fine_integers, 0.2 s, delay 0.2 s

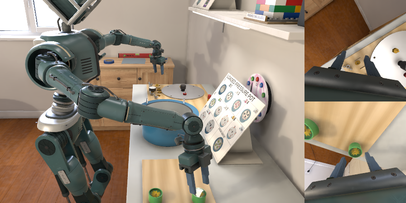R 617 -429 71, 20 -18 -96, 65 76 -1, 58. L 377 726 105, 11 18 -98, 82 -57 -1, 56. Base. Camera 534 -1089 635, -10 91 -39, 99 12 1
61653,-42931,7139,9913,27152,-1430,5780,37660,72574,10455,-26811,-13944,-2735,5572,0,0,0

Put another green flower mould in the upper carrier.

61856,-42802,5361,10339,26998,-1489,5780,37681,72574,10456,-26812,-13944,-2736,5572,-19,6,0
